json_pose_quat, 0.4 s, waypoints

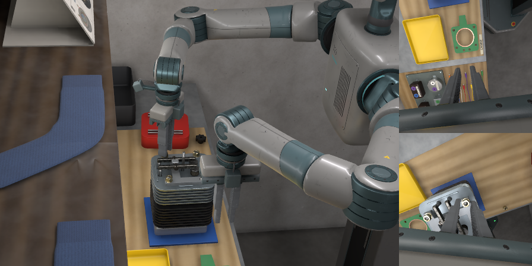R 586 -56 244, 0 0 -100, -52 -86 0, 24. L 496 337 340, 0 0 -100, -100 0 0, 22. Base. Camera 796 1455 1394, -16 -80 -58, -99 15 6
{"right": {"position": [0.586, -0.056, 0.244], "rotation": [0.000, -0.963, 0.268, -0.001], "gripper": 0.024}, "left": {"position": [0.496, 0.337, 0.340], "rotation": [0.002, -0.706, 0.709, 0.000], "gripper": 0.022}, "base": [0.000, 0.000, 0.000]}

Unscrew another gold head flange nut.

{"right": {"position": [0.587, -0.055, 0.233], "gripper": 0.000}}
